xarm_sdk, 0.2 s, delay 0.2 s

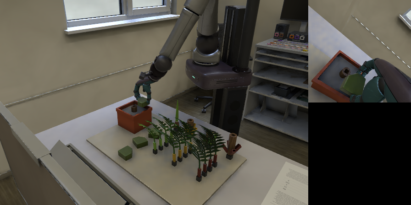R 412 82 155, 0 0 -100, 58 -82 1, 51, tips 15 13 125, 23 79 125, 6 79 125, -10 42 56, -22 42 50. Base. Camera 575 1139 673, -18 -88 -45, -98 21 -1
arm.set_servo_cartesian([411.8, 82.4, 155.4, 179.7, 0.0, 35.3])
arm.set_gripper_position(448)
arm.move_thumb(14.6, 13.4, 124.6)
arm.move_index(23.4, 78.9, 125.2)
arm.move_middle(6.2, 79.1, 125.3)
arm.move_ring(-10.5, 42.4, 55.8)
arm.move_little(-22.2, 41.9, 50.5)
base.move(0.0, 0.0, 0.0)

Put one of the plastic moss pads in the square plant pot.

arm.set_servo_cartesian([410.2, 81.4, 150.0, 179.7, 0.0, 34.8])
arm.set_gripper_position(318)
arm.move_thumb(16.0, 24.8, 123.5)
arm.move_index(23.4, 72.4, 124.9)
arm.move_middle(6.0, 73.4, 124.2)
arm.move_ring(-10.7, 42.6, 55.7)
arm.move_little(-21.8, 41.9, 50.3)
base.move(-0.1, 0.0, 0.0)
